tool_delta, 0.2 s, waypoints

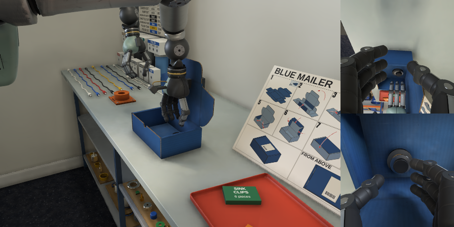R 21 376 856, 0 100 0, -50 1 86, 40, tips 0 -29 145, 23 27 147, 0 28 147, -23 28 147. L -128 284 1104, 15 94 -30, 89 0 46, 29, tips 0 24 145, 23 -23 146, 0 -23 147, -23 -23 146. Base. Camera 1265, 0 39 92, 100 0 0

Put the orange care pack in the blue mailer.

R509469470500500505507t500495500i500505500m500504500r500505500 L500500500500500500501t500500500i500500500m500500500r500500500 B500500500
